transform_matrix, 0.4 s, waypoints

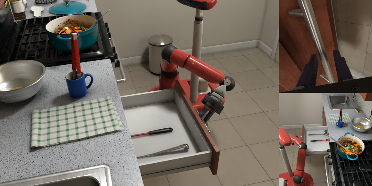R 65 596 657, 67 31 -68, -71 0 -71, 30. Camera 564 1701 1645, -14 -81 -56, -98 20 -5
matrix: 0.218 -0.708 0.672 0.065 -0.952 -0.004 0.305 0.596 -0.213 -0.706 -0.675 0.657; gripper: 0.030

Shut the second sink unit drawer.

matrix: 0.219 -0.708 0.672 0.065 -0.952 -0.005 0.305 0.596 -0.213 -0.706 -0.675 0.657; gripper: 0.000
